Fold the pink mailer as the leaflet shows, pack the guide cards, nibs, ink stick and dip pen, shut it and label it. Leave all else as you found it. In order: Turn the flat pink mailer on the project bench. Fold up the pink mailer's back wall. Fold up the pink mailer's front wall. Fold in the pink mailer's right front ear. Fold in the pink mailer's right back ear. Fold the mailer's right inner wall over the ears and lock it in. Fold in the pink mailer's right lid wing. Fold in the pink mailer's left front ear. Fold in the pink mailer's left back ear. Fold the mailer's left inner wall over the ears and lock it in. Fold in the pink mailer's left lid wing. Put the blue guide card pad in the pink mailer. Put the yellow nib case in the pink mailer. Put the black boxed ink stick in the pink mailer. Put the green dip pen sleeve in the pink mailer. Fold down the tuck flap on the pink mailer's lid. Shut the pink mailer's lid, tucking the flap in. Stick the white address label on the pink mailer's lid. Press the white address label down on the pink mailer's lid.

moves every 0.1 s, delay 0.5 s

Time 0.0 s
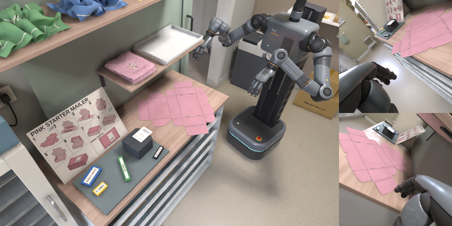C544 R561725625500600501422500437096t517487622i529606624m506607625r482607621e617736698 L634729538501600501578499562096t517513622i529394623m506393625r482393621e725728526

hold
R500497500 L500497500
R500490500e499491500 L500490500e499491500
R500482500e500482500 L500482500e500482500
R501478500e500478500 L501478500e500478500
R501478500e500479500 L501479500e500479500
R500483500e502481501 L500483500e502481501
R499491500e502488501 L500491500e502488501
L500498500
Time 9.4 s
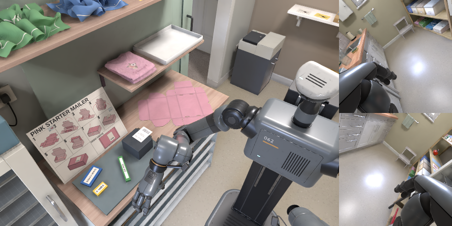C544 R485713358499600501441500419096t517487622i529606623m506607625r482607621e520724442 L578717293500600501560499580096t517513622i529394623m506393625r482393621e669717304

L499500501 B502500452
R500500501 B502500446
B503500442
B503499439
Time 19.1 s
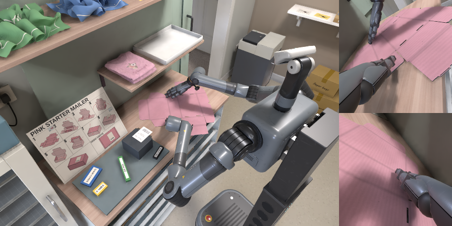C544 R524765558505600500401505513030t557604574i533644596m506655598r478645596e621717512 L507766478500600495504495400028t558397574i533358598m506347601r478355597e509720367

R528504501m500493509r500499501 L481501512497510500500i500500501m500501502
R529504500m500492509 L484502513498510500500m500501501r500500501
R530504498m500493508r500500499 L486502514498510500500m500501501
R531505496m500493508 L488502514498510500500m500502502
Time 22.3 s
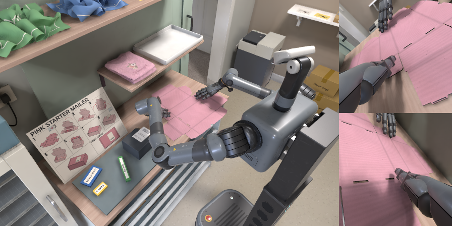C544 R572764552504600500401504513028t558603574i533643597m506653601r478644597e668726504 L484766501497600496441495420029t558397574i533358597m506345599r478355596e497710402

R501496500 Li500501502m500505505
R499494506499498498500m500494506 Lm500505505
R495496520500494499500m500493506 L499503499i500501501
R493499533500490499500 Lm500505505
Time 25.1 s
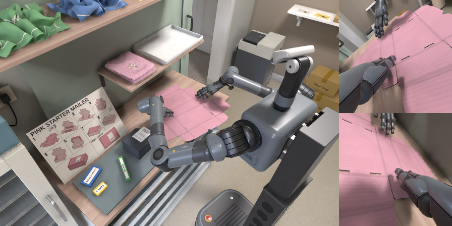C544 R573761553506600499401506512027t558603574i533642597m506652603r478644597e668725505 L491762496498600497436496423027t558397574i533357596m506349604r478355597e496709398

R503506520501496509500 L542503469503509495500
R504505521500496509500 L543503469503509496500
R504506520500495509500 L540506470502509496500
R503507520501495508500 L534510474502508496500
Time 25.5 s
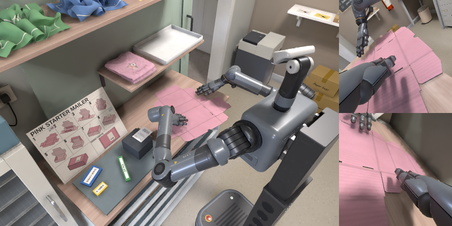C544 R573763561494600499400494505028t558603574i533642597m506653602r478644597e669724506 L510763483503600502426504433028t558397574i533357596m506347602r478355597e498711382

R502509521500496508500 L525514481502506497500
R499512520500497508500 L513517490
R497516518500498508500 L504518497
R497520518500498508500 L500518500
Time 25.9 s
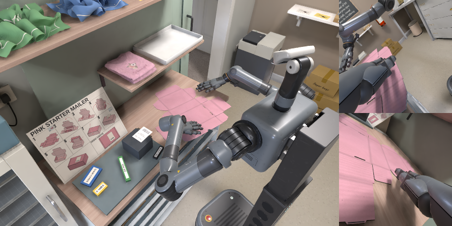C544 R574765570480598498402480499028t558603574i533642597m506653602r478644597e666724507 L529765469509599507418512444028t558397574i533357596m506347601r478355597e501712369

R491517511500499507500 L499515501
R479509496501500504500 L500509500r500502502
R469502485501500501500
R466499480
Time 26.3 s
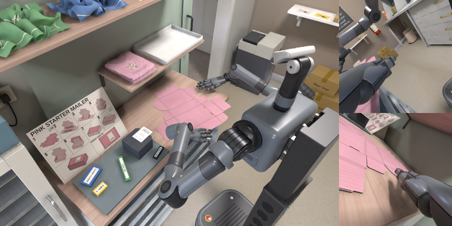C544 R574769579467594497406467493028t558603574i533642597m506653602r478644597e660723510 L539771463513599508415516450028t558397574i533357596m506347601r478355597e505713362

R466499480 Lr500502502
R466501481 Lr500503503
R471500485 L500494503500499500500r500504504
R484499491 L500476509501496498500
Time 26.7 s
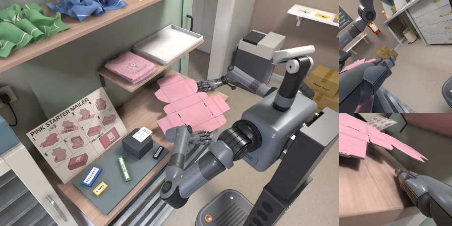C544 R567775580459591496409459491028t558603574i533642597m506653602r478644597e650723512 L539776463514599508415516450028t558397574i533357596m506347601r478354596e506715363

L501467516502492496500r500503503
L504477523503487496500r500499500
L505490527504485496500
L505498528504484496500r500499499
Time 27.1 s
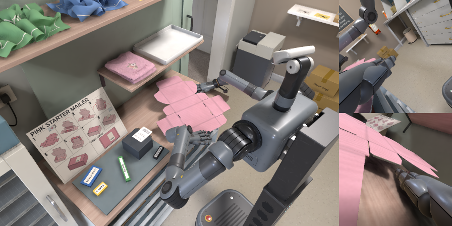C544 R552775572460591496409459491028t558603574i533642597m506653602r478644597e646726509 L539775463514599509415516450028t558397574i533357596m506347601r478355595e506715363

R500500500 L505500528504484497500
L505500528504484497500
L505502528504484497500r500499499
L505509527504484497500
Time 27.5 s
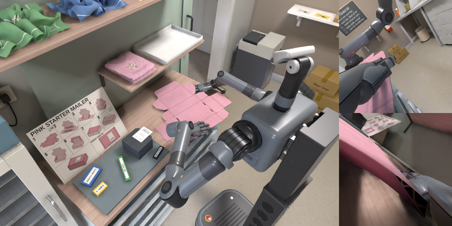C544 R550775570460591496409459491028t558603574i533642597m506653602r478644597e644726508 L540765471517597515425523438028t558397574i533357596m506347601r478356598e506715363

L504516521503487498500
L502523511502493499500
L501527504
L500528500501499500500
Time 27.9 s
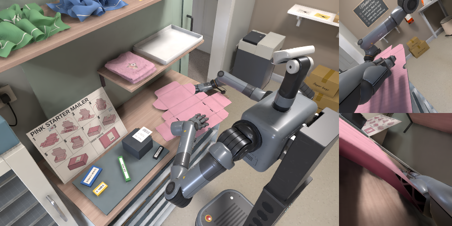C544 R550775570460591496409459491028t558603574i533642597m506653602r478644597e644726508 L541765483518596523440529425028t558397574i533357596m506347601r478356597e511722367

R501493500500499497500 L500524499
R505476499501497491500 L500517498r500503503
R508464498501495486500i500501500 L500512498i500502502m500505506
R510463495499492484500 Li500502503r501504506
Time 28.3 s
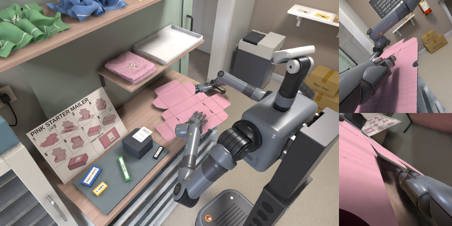C544 R550775570459591496409459491028t558603574i533642597m506653602r478644597e644726508 L542772492516594530456534417028t558397574i533357596m506347601r478355596e519730370

R512465492498490485500 Lr501505507
R514470489497489486500 Lm500506507
R515476486497488486500 Li499505506m500509510r501510512
R516482483498488487500i500500499 Li499505507m500507508r501509510
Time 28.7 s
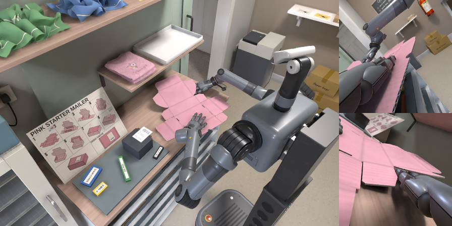C544 R551770570466594497407465489028t558603574i533642597m506653602r478644597e646725510 L542777493517592534457538418032t558397574i534354592m506343596r478352591e520731370

R518489480500487488500t503499499 Li499506507m500506507r501510510
R520498476502486491500t504499499i500500499 Lt500499500m500506507r501506506
R520508473504486497500i500499500 Li499504504m500506507r501510509
R519517472505487504500i500499500 Li499505505m500507508r501510508
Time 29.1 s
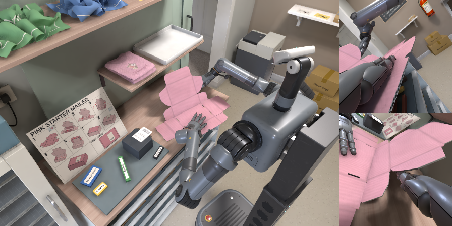C544 R559755565492599493404491474027t556604574i533643597m506653602r478644597e648717517 L543778493517592535458539418031t558397574i534354593m506344597r478353594e521731369

R517522476504490508500t505498500i500499500 Lt496498500i499505506r501505504
R513525481501494507500t506498500i501505494 Lt493497500m500507508
R509522487t502499501 Li499506507r501506504
R506517489t500500501i501504494 Lt496499500m500508509
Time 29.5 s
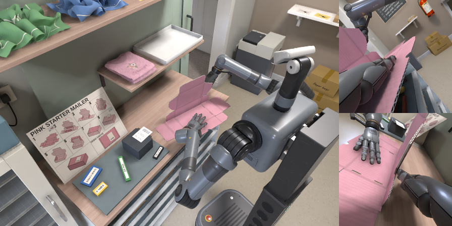C544 R568751556509599496411506455025t555605574i533640600m506653602r478644597e652714519 L543777493517592536457540419029t559397574i533356595m506346600r478356597e520731370

R503511489500495498500i500498501 Lr501508507
R502509490t501500500i500498502 Lt502501500m500509510r501506506
Ri500500498 Li499507508r501505505
R499503494503493496500t501500500i500500498 Lt502501500r501506506
